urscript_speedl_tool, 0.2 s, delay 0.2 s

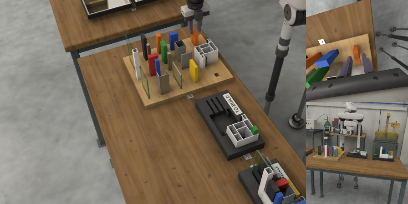R 100 991 1295, 0 100 1, 94 0 34, 29. Base. Camera 1071, -6 74 67, 100 8 0

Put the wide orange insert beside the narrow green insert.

speedl(in_tool([0.000, -0.001, 0.027, 0.00, 0.00, 0.00]), a=5)
rq_move(188)
set_base([0.000, 0.000, 0.00])
